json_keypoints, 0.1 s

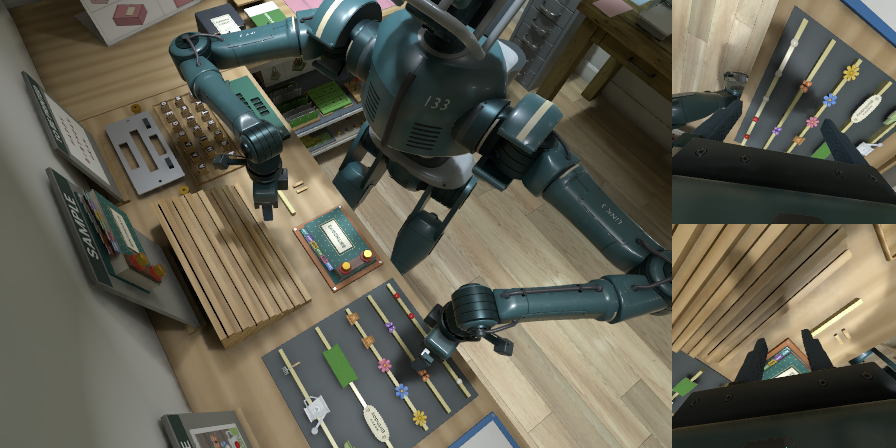R 372 -133 120, 0 1 -100, -70 -71 -1, 48. L 369 321 112, 0 0 -100, 100 -1 0, 110. Base. Camera 702 252 936, -42 -26 -87, -65 76 9
{"right": {"points": [371.4, -134.0, 240.0, 395.9, -108.4, 120.3, 348.0, -157.3, 119.6]}, "left": {"points": [368.9, 321.5, 231.6, 434.3, 320.4, 111.8, 304.3, 322.4, 111.4]}, "base": [0.0, 0.0, 0.000]}

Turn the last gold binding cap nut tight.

{"right": {"points": [378.7, -153.1, 242.0, 403.2, -128.1, 122.2, 355.3, -176.9, 121.7]}, "left": {"points": [368.9, 321.6, 231.5, 434.3, 320.6, 111.7, 304.3, 322.5, 111.3]}, "base": [0.1, 0.0, 0.000]}
